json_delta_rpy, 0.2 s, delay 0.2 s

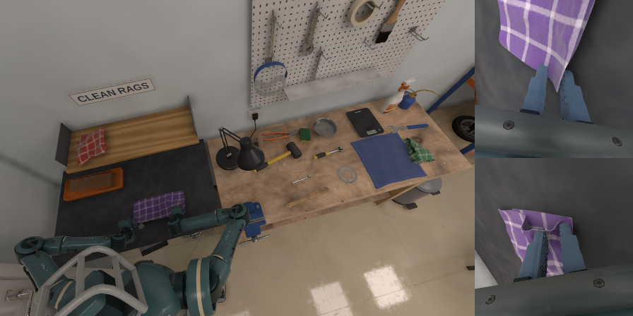R 426 -59 24, 60 7 -80, -80 -8 -60, 16. L 400 196 24, 60 7 -79, -79 -8 -61, 16. Base. Camera 59 -371 1218, 47 -3 -88, -14 -99 -4

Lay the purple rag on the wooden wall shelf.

{"right": {"position": {"x": -10.8, "y": -0.9, "z": 1.3}}, "left": {"position": {"x": -10.6, "y": -1.2, "z": 1.2}}}
